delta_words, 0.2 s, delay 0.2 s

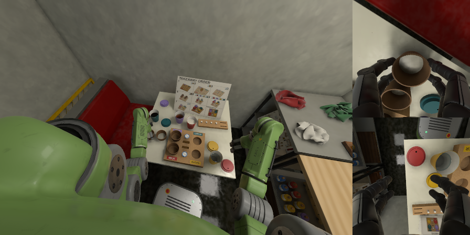R 379 672 243, 0 100 0, -98 0 18, 81, tips 19 -49 146, 18 49 146, -18 49 147, -18 -49 147. L -211 813 419, 0 100 0, -32 0 95, 64, tips 19 39 146, 18 -40 146, -18 -41 146, -18 41 146. Base. Camera 848, 0 82 58, 100 0 0

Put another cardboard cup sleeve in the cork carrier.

R right 0 tipaway 0 open 1t500500500i500500500m500500500r500500500 L right 7 up 34 near 3 close 15t500491499i500514498m500516498r500484498 B500500500
